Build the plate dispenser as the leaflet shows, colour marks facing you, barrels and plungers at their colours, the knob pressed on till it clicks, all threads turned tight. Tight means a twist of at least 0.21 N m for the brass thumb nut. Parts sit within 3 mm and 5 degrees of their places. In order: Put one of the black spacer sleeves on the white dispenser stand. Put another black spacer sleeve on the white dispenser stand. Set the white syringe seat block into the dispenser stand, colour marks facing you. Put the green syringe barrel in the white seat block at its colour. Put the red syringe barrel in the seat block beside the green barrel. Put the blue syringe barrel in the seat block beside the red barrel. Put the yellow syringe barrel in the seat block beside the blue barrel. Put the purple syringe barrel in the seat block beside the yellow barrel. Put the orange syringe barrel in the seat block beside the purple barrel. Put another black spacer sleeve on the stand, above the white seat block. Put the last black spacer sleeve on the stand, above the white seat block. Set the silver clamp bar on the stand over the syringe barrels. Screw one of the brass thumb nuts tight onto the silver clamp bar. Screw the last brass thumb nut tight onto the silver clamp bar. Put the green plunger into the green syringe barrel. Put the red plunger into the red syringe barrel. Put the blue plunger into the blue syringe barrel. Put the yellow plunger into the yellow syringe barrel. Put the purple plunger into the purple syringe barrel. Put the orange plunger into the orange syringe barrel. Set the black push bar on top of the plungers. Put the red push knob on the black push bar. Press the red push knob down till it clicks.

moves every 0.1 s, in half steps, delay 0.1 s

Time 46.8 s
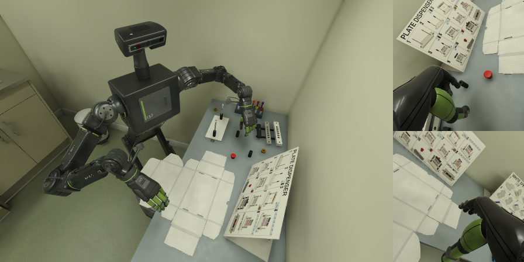C546 R461674330500600500591500459096t515488623i521606624m504606625r487607622l472604602e372662336 L579690435500600499461500592027t515483624i515424626m506457574r490459566l478461560e540650526

L576522526499464499500
L577522529501462499500
L576520526501462499500
L576520526501464499500
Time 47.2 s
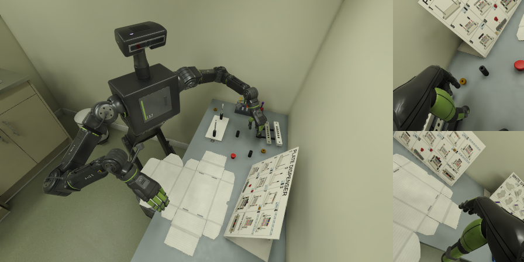C546 R461674330500600500591500459096t515488623i521606624m504606625r487607622l472604602e372662336 L596696441499600499436500577027t515483624i515424626m506457574r490459566l478461560e541650525

L578520527500464497500
L575520527500462497500e521480486
L575520527500462500500e525478482
L577518529500464500500e523494475
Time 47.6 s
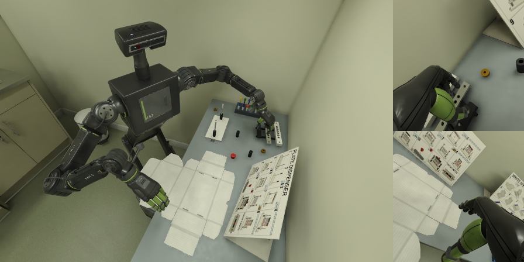C546 R461674330500600500591500459096t515488623i521606624m504606625r487607622l472604602e372662336 L613701448499600499417500556027t515483624i515424626m506457574r490459566l478461560e546646522

L577518529500464497500
L577520529500462497500
L575520527501462499500
L571518523501464499500
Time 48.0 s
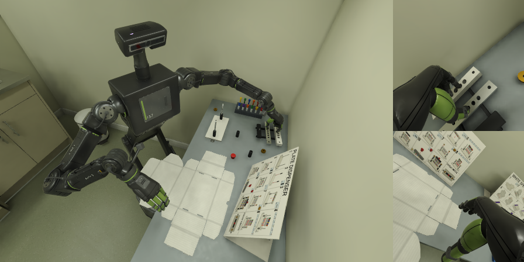C546 R461674330500600500591500459096t515488623i521606624m504606625r487607622l472604602e372662336 L631706454500600499405500531027t515483624i515424626m506457574r490459566l478461560e549653513

L553516519500472500500
L536510514500482500500
L517504508501490499500
hold
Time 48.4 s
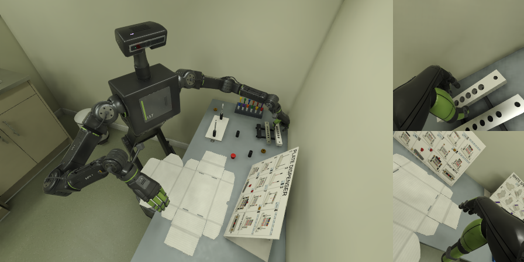C546 R462674330500600500591500459096t515488623i521606624m504606625r487607622l472604602e372662336 L638708456500600499402500519027t515483624i515424626m506457574r490459566l478461560e552658506

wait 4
L497496500
hold
hold
hold
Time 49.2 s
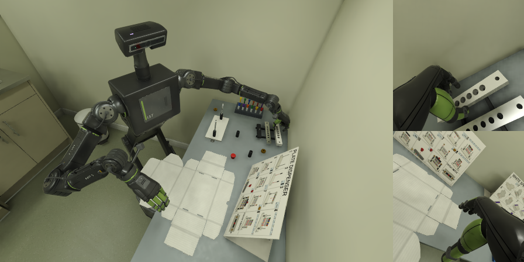C546 R461674330500600500591500459096t515488623i521606624m504606625r487607622l472604602e372662336 L638708456500600500402500519027t515483624i515424626m506457574r490459566l478461560e552658506

L497506500
L497516500499500499500
L497526500
L499526501t500495500i500506500
L499520499
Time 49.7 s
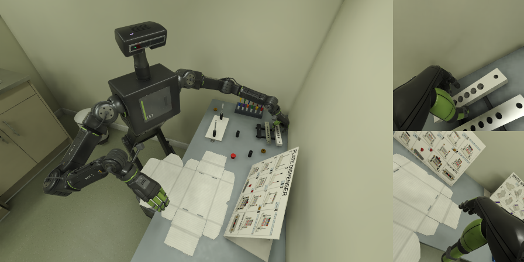C546 R461674330500600500591500459096t515488623i521606624m504606625r487607622l472604602e372662336 L638713457500600499402500519027t515483624i515424626m506457574r490459566l478461560e551660505

L499510499t500495500i500506500
L497502500t500496500i500507499
Lt500496500i500507499
Li500506500
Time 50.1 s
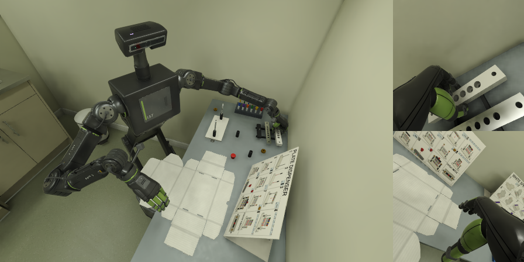C546 R462674330500600500591500459096t515488623i521606624m504606625r487607622l472604602e372662336 L638716456500600499402500519018t515477624i515431626m506457574r490459566l478461560e551661505

Lt499500500i500501500
Lt500494499i501506499m500500499r500500499l501500499
L497494500500502500500t501489497i502512496m500500497r500500497l501500497
L497482500500506500500t501486497i502515496
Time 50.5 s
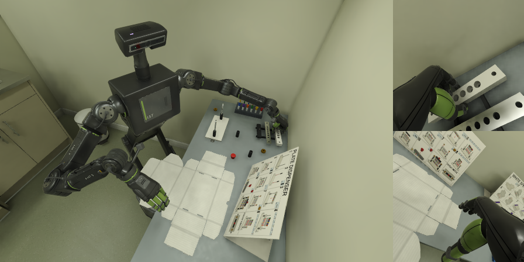C546 R461674330500600500591500459096t515488623i521606624m504606625r487607622l472604602e372662336 L638716456500600499402500520016t515476624i515433626m506457573r490459565l479461559e551661505

L497470500500510500500m500500497r500500497
L496464502500522500500t501485496i501514496m500500497r500500497l501499497
L490466502500532500500m500500497
L485468505500536500500i502514496m500500497r500500497
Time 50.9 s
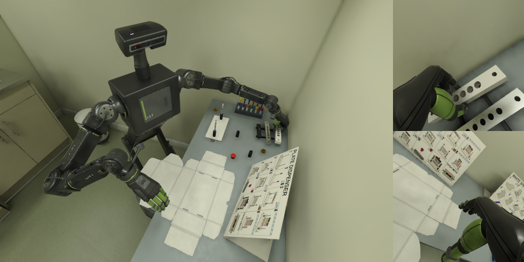C546 R461674330500600500591500459096t515488623i521606624m504606625r487607622l472604602e372662336 L637709457500600499407500538015t515476624i515434625m506457569r490460561l479460555e551657508

L481472507500538500500t501485497m500500497r500500497l500500498
L478476507500538500500
L475480507499536499500m500500497r500499497l500500498
L472486507500536500500
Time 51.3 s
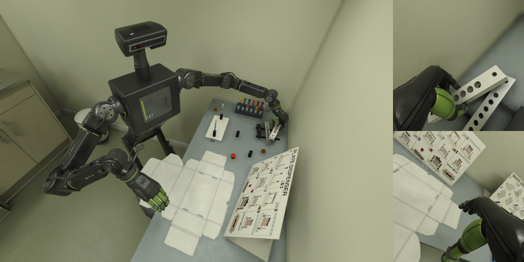C546 R461674330500600500591500459096t515488623i521606624m504606625r487607622l472604602e372662336 L633705458501600499420501560015t515476624i516434625m506457566r490459558l479460553e550652513

L471490509499538501500
L469490510499538501500m500499498r499499499l500499499
L469492510500536500500
L469496510500536500500
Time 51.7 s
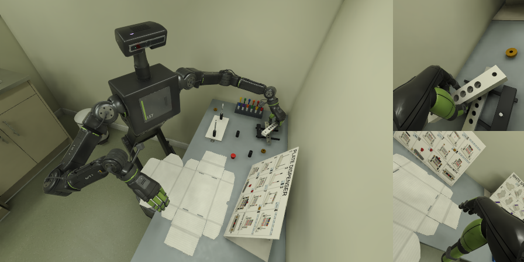C546 R462674330500600500591500459096t515488623i521606624m504606625r487607622l472604602e372662336 L627704460500600499440501580015t515476624i515434625m506456564r490458557l479459552e548651516

L469498510500538500500m500499499r500499499l500499499
L468498509500538500500
L469498510500536500500
L469498510500536500500
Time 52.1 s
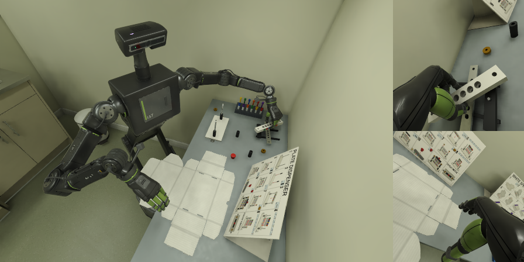C546 R462674330500600500591500459096t515488623i521606624m504606625r487607622l472604602e372662336 L621704462500600499464501593016t515476624i515434625m506455563r490458556l478458551e547652517

L469496510500538500500
L469496510500538500500
L469498510500536500500
L469500510501538501500
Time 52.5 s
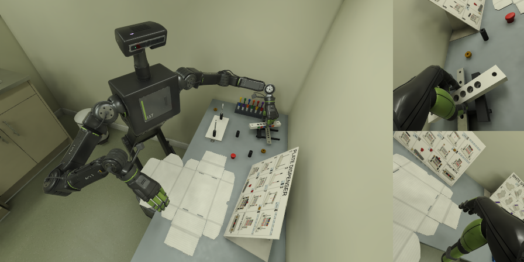C546 R461674330500600500591500459096t515488623i521606624m504606625r487607622l472604602e372662336 L614705464500600499496501600016t515476624i515434625m506455563r490457556l478458551e547653517

L469498510500538500500
L469498510500536500500
L469498510500536500500
L468496509500536500500
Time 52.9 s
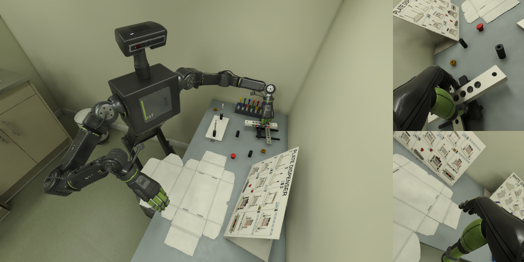C546 R461674330500600500591500459096t515488623i521606624m504606625r487607622l472604602e372662336 L608705466500600498521502598016t515476624i515434625m506455563r490457556l478458551e548653516

L469496510501536499500
L469498510503538500500
L469498510501538501500
L469498510500536500500t502485496r500499500e503494500
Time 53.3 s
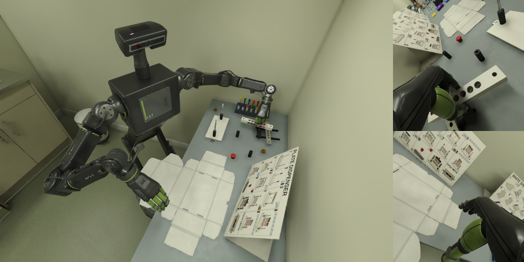C546 R461674330500600500591500459096t515488623i521606624m504606625r487607622l472604602e372662336 L602705468500600499548501588016t515476624i515434625m506455563r490457556l478458551e548653515

L469498510500536500500e501492501
L469498510500536500500e503494500
L471498509500536500500
L468500509501536501500
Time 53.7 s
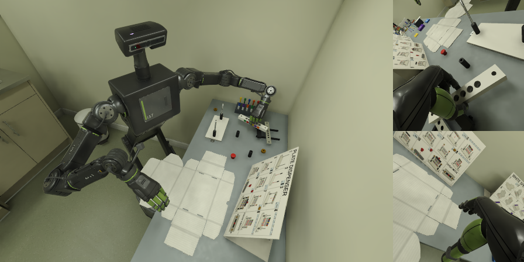C546 R461674330500600500591500459096t515488623i521606624m504606625r487607622l472604602e372662336 L596706470501600499570501571016t516475624i515434625m506455563r490457556l478458551e549651515

L468500509500536500500
L469502507500538500500
L471504506500538500500e506488500
L475510504500536500500e507486498
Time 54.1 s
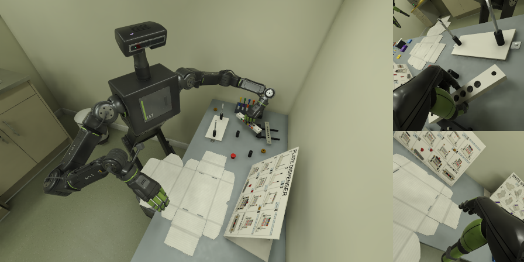C546 R461674330500600500591500459096t515488623i521606624m504606625r487607622l472604602e372662336 L589707472500600499589500545016t516475624i515434625m506455563r490457556l478458551e549650516

L480516504500536500500e505502491
L486522501500536500500e508514483
L492524500500536500500e510510480
L494524500501534501500e509510478
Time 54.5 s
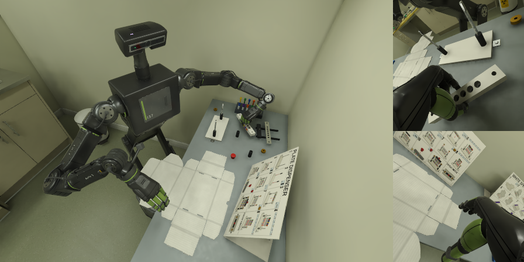C546 R461674330500600500591500459096t515488623i521606624m504606625r487607622l472604602e372662336 L586712472500600498598500522016t516475624i515434625m506455563r490457556l478458551e551651513

L497522500500530500500e506510481
L497510500500518500500e505504488
L497500500
hold
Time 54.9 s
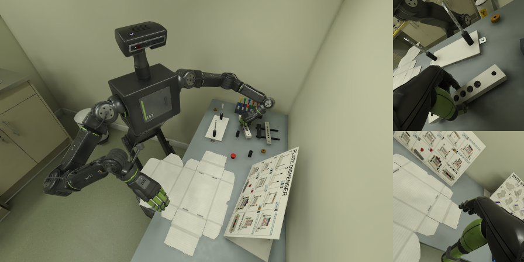C546 R462674330500600500591500459096t515488623i521606624m504606625r487607622l472604602e372662336 L586716472499600499600501507016t516475624i515434625m506455563r490457556l478458551e552653510

hold
L497504500501500499500
L497510500
L497512500
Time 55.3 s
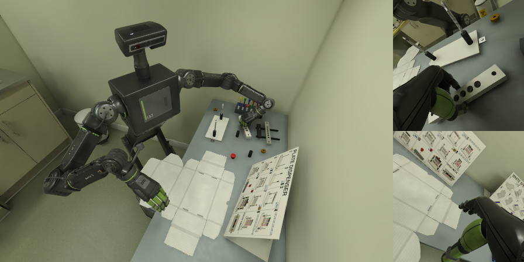C546 R461674330500600500591500459096t515488623i521606624m504606625r487607622l472604602e372662336 L586717472500600499600500507016t516475624i515434625m506455563r490457556l478458551e552653509

L497508500
hold
L499498501
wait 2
Lt501489497i501511497
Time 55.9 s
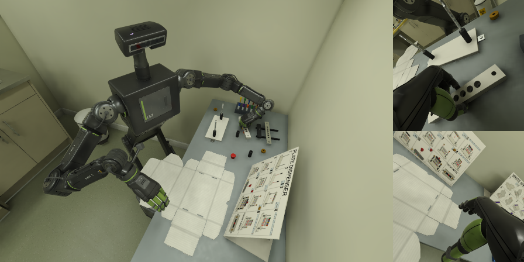C546 R461674330500600500591500459096t515488623i521606624m504606625r487607622l472604602e372662336 L586719472500600499600500507017t516476624i515433625m506455563r490457556l478458551e552654509

L497496500t500496499i500504499
Lt500501500i500499500
L500492500t500503500i500497500
L500478500t500505500i500495500
L499466499500498500500t500508500i501491500m500501505r500502503l500501504e501476511
L498458493500488500500t499505500i500492500m500502507r500501503l500501503e505466512
L499456486500474500500t500502500i500495500m500501508r500502507l501502506
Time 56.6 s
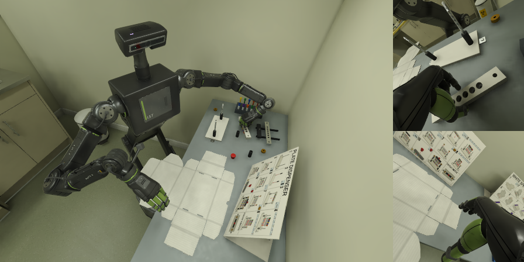C546 R461674330500600500591500459096t515488623i521606624m504606625r487607622l472604602e372662336 L587713471500600500599500511028t515483624i516425626m506456567r490458558l478459553e552650511

L502458480500468500500m500500506r500501503l500501503
L504462474500466500500t500499500i500501500m500500505r500500502
L506464470500464500500r500500502l500500502
L505466467499464499500
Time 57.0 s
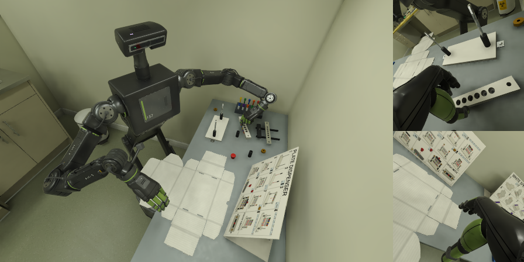C546 R461674330500600500591500459096t515488623i521606624m504606625r487607622l472604602e372662336 L588704466500600500593500536027t515483624i515424625m506457574r490459562l478461557e552646512

L504468469499464499500
L504468469500464500500r500500502l501500502
L505468467500464500500
L505468467499464499500
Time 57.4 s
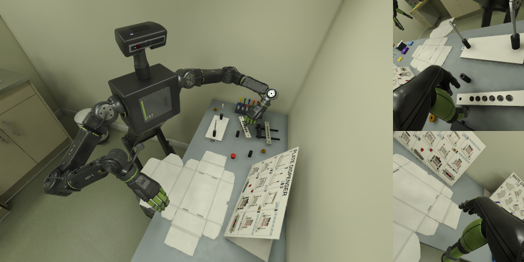C546 R461674330500600500591500459096t515488623i521606624m504606625r487607622l472604602e372662336 L590698459500600500580500561027t515483624i515424625m506457574r490459565l479461559e552644514

L505468467499464499500r500501501
L505468467499466499500
L505468467497466500500
L505468467499464501500
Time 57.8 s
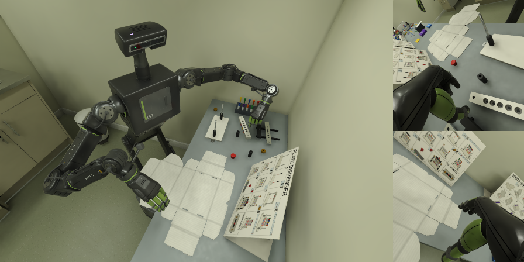C546 R461674330500600500591500459096t515488623i521606624m504606625r487607622l472604602e372662336 L591691451500600499560501580027t515483624i515424625m506457574r490460566l479461559e552640516

L505468467500464500500
L505468467499464499500
L505468467499464499500
L507468468500466500500
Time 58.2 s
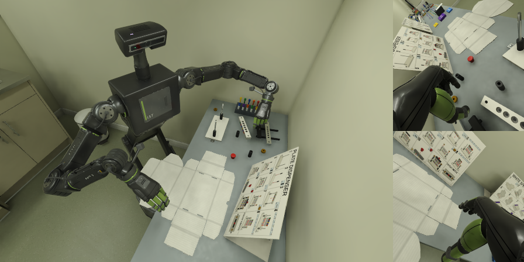C546 R461674330500600500591500459096t515488623i521606624m504606625r487607622l472604602e372662336 L593684444500600499536501593027t515483624i515424625m506457574r490460566l479461559e552635517

L506470470500468500500
L503474476499474499500
L501484487499484499500
L498494496
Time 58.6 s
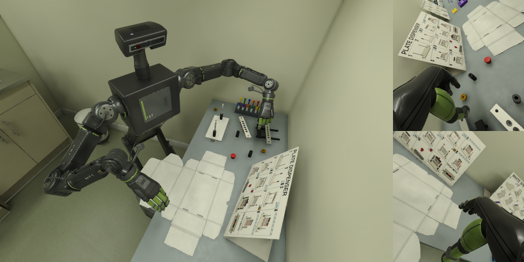C546 R461674330500600500591500459096t515488623i521606624m504606625r487607622l472604602e372662336 L594680439500600499518501598027t515483624i515424625m506457574r490460566l479461559e551633518

hold
hold
B500499503
B499496513
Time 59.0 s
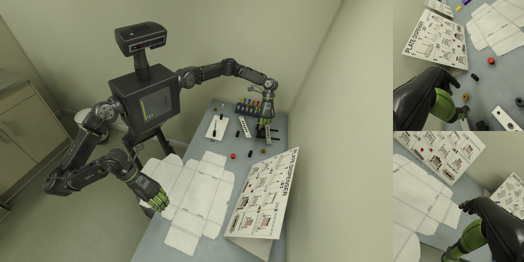C546 R462674330500600500591500459096t515488623i521606624m504606625r487607622l472604602e372662336 L595680439500600499517501599027t515483624i515424625m506457574r490460566l479461559e551633518

B499492528
B499488542
B498485553
B497482561
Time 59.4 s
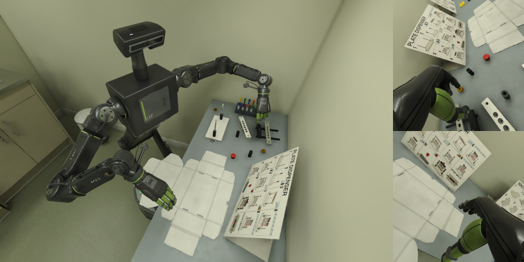C546 R473674331500600500596500473096t515488623i521606624m504606625r487607622l472604602e381662326 L589680458500600499503501600027t515483624i515424625m506457574r490460566l479461559e538633528

B498480568
B498479571
B498480570
B498481568
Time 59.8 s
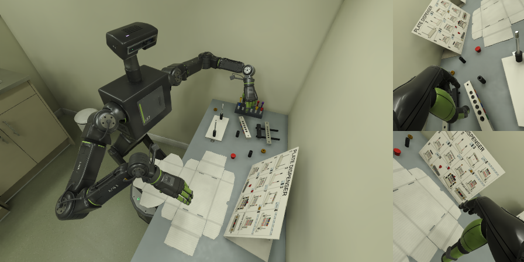C546 R489674335500600500600500494096t515488623i521606624m504606625r487607622l472604602e401662311 L574680484501600499481501598027t515483624i515424625m506457574r490460566l479461559e510633541

B498482561
B498485553
B498488542
B499492529
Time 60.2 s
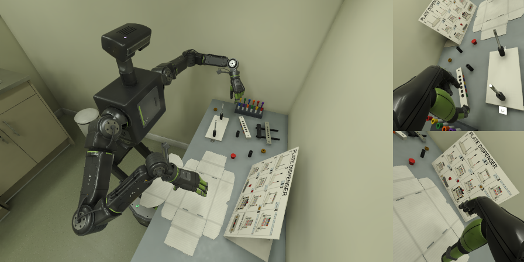C546 R499674340500600500600500509096t515488623i521606624m504606625r487607622l472604602e418662302 L561680500501600499467501594027t515483624i515424625m506457574r490460566l479461559e487633548

B499496514
hold
hold
hold
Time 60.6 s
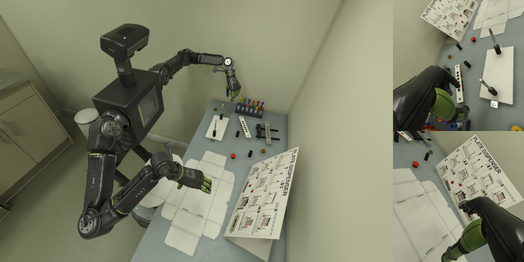C546 R500674341500600500599500510096t515488623i521606624m504606625r487607622l472604602e420662301 L560680502501600499465501594027t515483624i515424625m506457574r490460566l479461559e483633548

hold
hold
L505506488500490500500
L515516481499478501500
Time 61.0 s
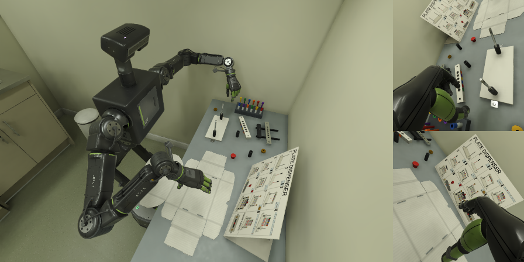C546 R500674341500600500599500510096t515488623i521606624m504606625r487607622l472604602e420662301 L562681501501600499460501592027t515483624i515424625m506457574r490460566l479461559e484634548

L520524475497470503500
L521526473500466503500
L523526472500464503500
L524526470499464501500
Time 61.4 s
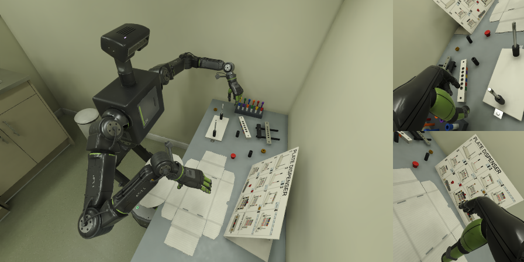C546 R500674341500600500599500510096t515488623i521606624m504606625r487607622l472604602e420662301 L566687496498600498441500580027t515483624i515424625m506457574r490460566l479461559e486640546

L524526470497464500500
L523528472497464500500
L523528472497464503500
L523528472497464503500
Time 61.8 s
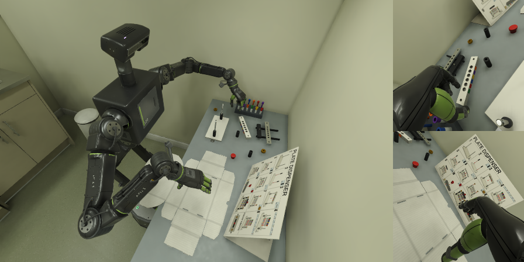C546 R500674341500600500599500510096t515488623i521606624m504606625r487607622l472604602e420662301 L573694488497600495419500559027t515483624i515424625m506457574r490460566l479461559e489647543

L523526472497464500500
L523526472497464500500
L523526472497464500500
L523528472497464500500
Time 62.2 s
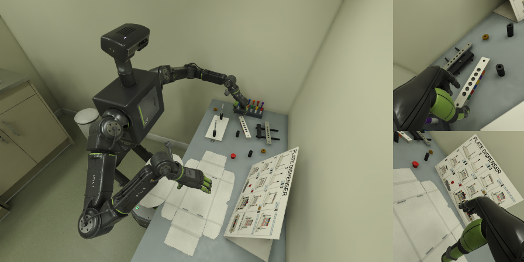C546 R500674341500600500599500510096t515488623i521606624m504606625r487607622l472604602e420662301 L578701482498600492406501534027t515483624i515424625m506457574r490460566l479461559e493655538

L523526472497464500500
L523528472497464500500
L523528472497464500500
L521526473497466500500
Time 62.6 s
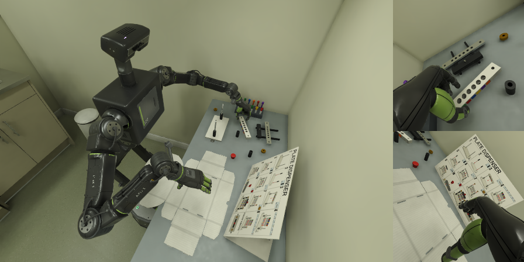C546 R500674341500600500599500510096t515488623i521606624m504606625r487607622l472604602e420662301 L584707476499599489400500508027t515483624i515424625m506457574r490460566l479461559e497664530

L519522476497470500500
L516518479499474499500
L508510488499484499500
hold
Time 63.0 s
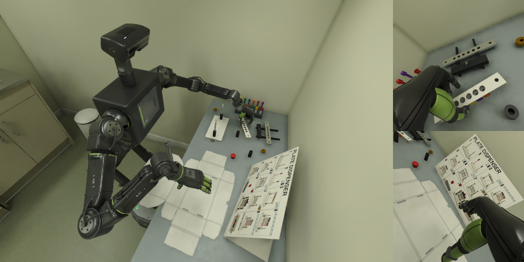C546 R500674340500600500599500510096t515488623i521606624m504606625r487607622l472604602e420662301 L587711472501599487400500492027t515483624i515424625m506457574r490460566l479461559e500669523

hold
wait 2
L499498499
Rm500499500
Ri498500500m500485500r500492501l500499501
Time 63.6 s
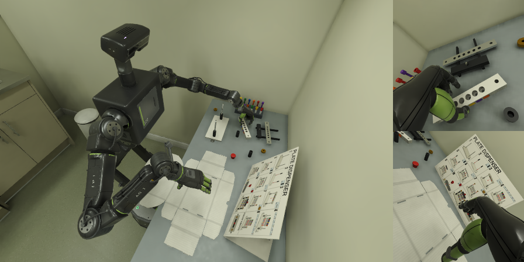C546 R500674341500600500599500510096t515488623i521606624m504606625r487607622l472604602e420662301 L587711472501599487400500492027t515483624i515424625m506457574r490460566l479461559e500669523

Ri496500500m500453485r500462496l502480507
Ri495500500m501444465r502437471l505448499
Ri496500500m502456453r502445450l507437472
Rm502481463r502471450l505456452
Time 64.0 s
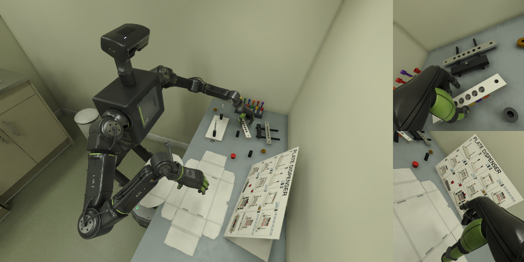C546 R500674341500600500599500510072t515488623i516605624m505546586r489541585l478544591e420662301 L587711472501599487400500492027t515483624i515424625m506457574r490460566l479461559e500669523

Rr501494474l502485459
Rl500500480
Rm500499498r501500498
Rl501500498 L499502501
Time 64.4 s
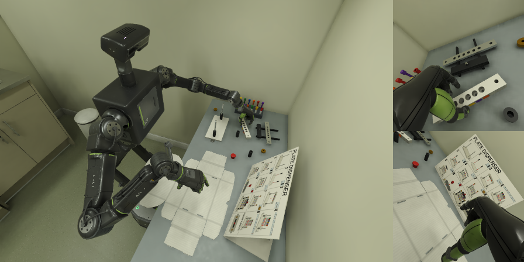C546 R500674341500600500599500510072t515488623i515605624m506544575r490540570l478539561e420662301 L587711472501599487400500492027t515483624i515424625m506457574r490460566l479461559e500669523

Rr500500498 L499512501
Rr500500498 L497522500
L497530500
L499526501t500495500i500505500
